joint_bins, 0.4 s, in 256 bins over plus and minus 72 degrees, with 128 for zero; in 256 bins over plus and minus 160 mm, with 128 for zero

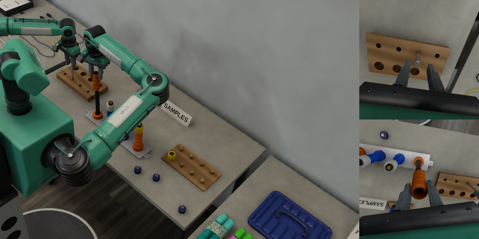R joints 104 0 -89 87 -76 92 -112, 499 139 261, 0 0 -100, -32 95 0, 31. L joints 93 66 -97 102 91 -86 36, 566 404 130, 0 -1 -100, 1 100 -1, 33. Torso joints 598. Base. Camera -440 -969 1477, 59 40 -71, 65 -75 12

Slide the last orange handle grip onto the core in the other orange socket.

128 128 128 128 128 128 128 59 128 128 128 128 128 128 128 77 128 128 128 128
